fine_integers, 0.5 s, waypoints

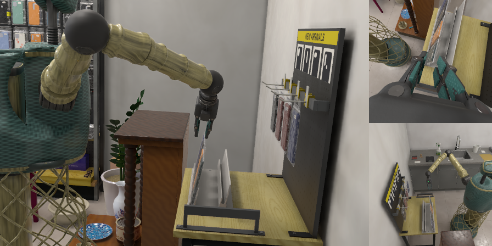R 595 -387 345, 9 51 -86, 93 -35 -11, 26. Base. Camera 96 -1779 717, 28 93 -23, 96 -28 5
59474,-38671,34542,-22429,-15130,-5240,2600,0,0,0

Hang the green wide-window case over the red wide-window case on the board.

56914,-37443,31104,-22414,-15116,-5020,2600,1,0,1
